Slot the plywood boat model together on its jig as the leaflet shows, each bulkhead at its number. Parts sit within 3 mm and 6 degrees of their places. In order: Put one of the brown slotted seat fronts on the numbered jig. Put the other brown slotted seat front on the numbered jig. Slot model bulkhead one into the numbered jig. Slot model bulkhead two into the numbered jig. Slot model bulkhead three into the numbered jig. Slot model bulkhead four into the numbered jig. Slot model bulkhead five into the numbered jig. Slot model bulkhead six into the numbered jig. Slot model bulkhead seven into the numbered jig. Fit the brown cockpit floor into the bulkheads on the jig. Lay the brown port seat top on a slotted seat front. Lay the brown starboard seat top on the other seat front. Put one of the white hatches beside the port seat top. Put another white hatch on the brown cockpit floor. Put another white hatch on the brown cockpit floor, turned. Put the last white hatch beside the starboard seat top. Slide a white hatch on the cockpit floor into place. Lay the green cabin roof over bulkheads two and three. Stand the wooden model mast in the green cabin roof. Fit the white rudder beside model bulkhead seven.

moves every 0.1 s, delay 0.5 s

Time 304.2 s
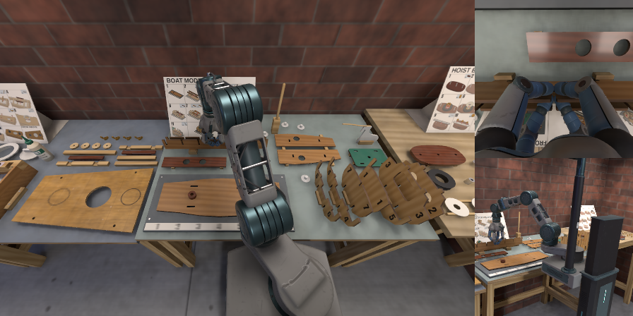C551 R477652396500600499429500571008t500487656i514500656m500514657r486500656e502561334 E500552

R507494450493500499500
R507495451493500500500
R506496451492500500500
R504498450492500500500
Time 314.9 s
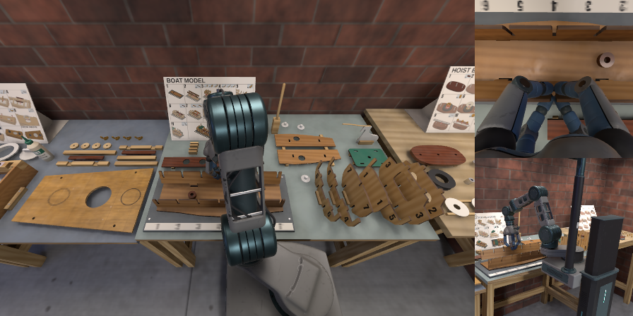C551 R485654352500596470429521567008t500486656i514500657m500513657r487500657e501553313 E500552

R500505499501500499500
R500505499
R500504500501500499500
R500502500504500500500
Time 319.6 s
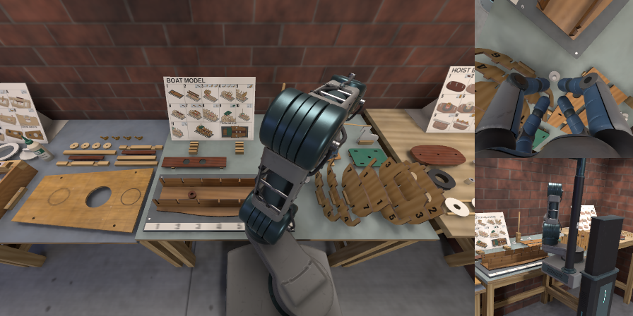C551 R575632354500600500518500598026t500477657i522500657m500522657r477500657e530546304 E500552

R552500482500517499500
R551500480500517499500
R551501479500517500500e535509504
R540501482500513500500
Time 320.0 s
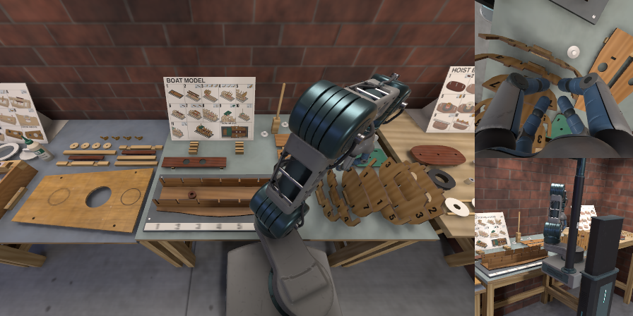C551 R598631350500600500542501591026t500477657i522500657m500522657r477500657e543548310 E500552

R521501490500507499500
R506500497
hold
hold
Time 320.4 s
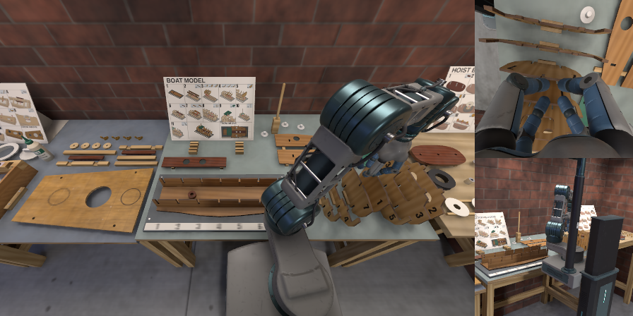C551 R620631342500600499563501578026t500477657i522500657m500522657r477500657e559550312 E500552

R500518499501500500500
R500536498
R500545498
R500545500
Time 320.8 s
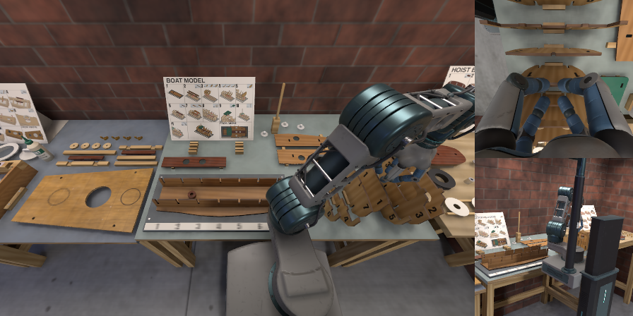C551 R628631339500600499570500571026t500477657i522500657m500522657r477500657e563551312 E500552

R500544500
R500541500
R500527500
R499512500
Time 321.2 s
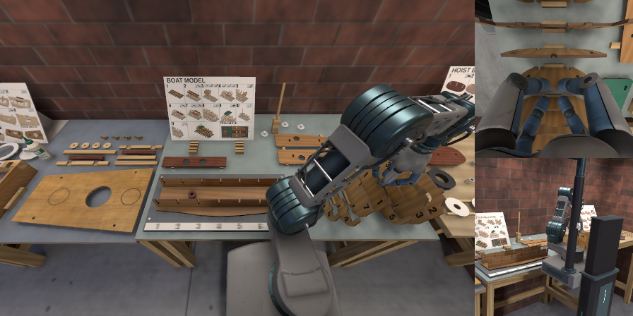C551 R628641338500600500570500571026t500477657i522500657m500522657r477500657e565553313 E500552

hold
hold
hold
R500500500t500505500i496500500m500496500r504500500
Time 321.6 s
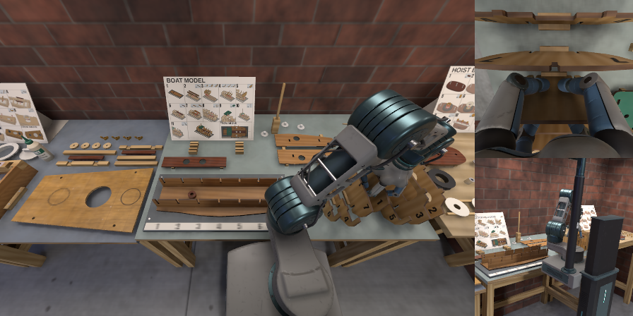C551 R628658338499600500570500571026t500477657i522500657m500522657r477500657e571557315 E500552

hold
Rt500505500m500496500
Rt500505500i496500500m500496500r504500500
Rt500505500m500496500r504500500
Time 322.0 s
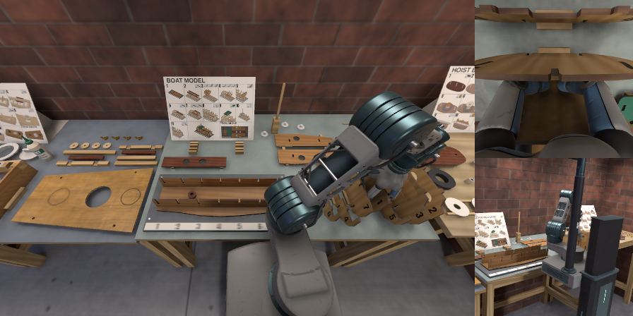C551 R628660338500600500570500571026t500477657i522500657m500522657r477500657e571557316 E500552

Rt500505500i496500500m500496500
Rt500500499i496500501m500501500r504500501
Rt500499499r499500500
Rt500504498i498500499m500496498r503500498
